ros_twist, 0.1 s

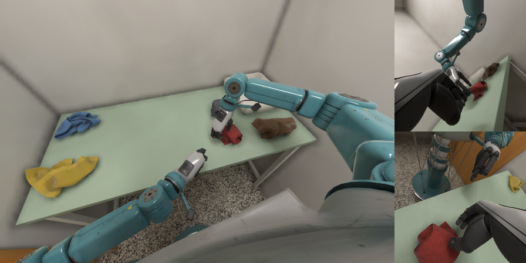R 445 -281 862, 8 -36 -93, -23 90 -37, 33, tips 15 23 124, 21 70 125, 4 71 126. L 350 -143 883, 37 -56 -74, -40 62 -67, 0, tips 21 -44 80, 17 -48 125, 6 -44 75. Base. Head -22 52. Camera 138 -28 1356, 57 -23 -79, -38 -93 0

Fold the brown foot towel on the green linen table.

right_twist: {linear: {x: -0.001, y: -0.007, z: 0.058}, angular: {x: 0.24, y: -0.07, z: -0.18}}
right_gripper: {position: 0.033}
right_thumb: {thumb_x: 0.000, thumb_y: 0.000, thumb_z: 0.000}
right_index: {index_x: 0.000, index_y: 0.000, index_z: 0.000}
right_middle: {middle_x: 0.000, middle_y: 0.000, middle_z: 0.000}
left_twist: {linear: {x: 0.000, y: 0.000, z: 0.000}, angular: {x: 0.00, y: 0.00, z: 0.00}}
left_gripper: {position: 0.000}
left_thumb: {thumb_x: 0.000, thumb_y: 0.000, thumb_z: 0.000}
left_index: {index_x: 0.000, index_y: 0.000, index_z: 0.000}
left_middle: {middle_x: 0.000, middle_y: 0.000, middle_z: 0.000}
cmd_vel: {linear: {x: 0.000, y: 0.000}, angular: {z: 0.00}}
head: {pan: 0.00, tilt: 0.00}
